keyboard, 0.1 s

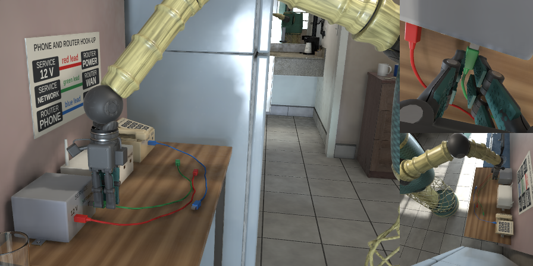R -213 429 902, -1 100 1, 15 -1 99, 15. Base. Camera 490, 1 28 96, 100 -2 0

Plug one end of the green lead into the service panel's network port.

> a3 x15
